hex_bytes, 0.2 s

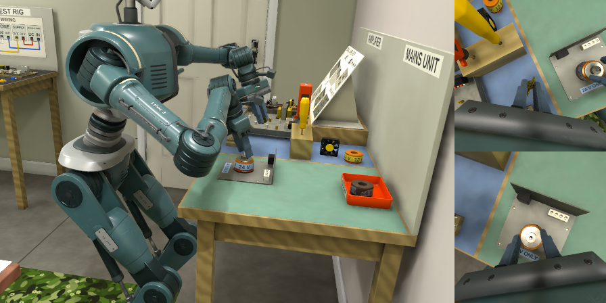R 71 401 1110, 36 92 17, 43 0 -90, 40. L 133 345 1268, 37 92 -13, -71 19 -68, 14. Base. Camera 1267, 2 34 94, 100 -5 0

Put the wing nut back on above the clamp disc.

84C8836D47F67FE8125D67FE806801800800800EB9800800800
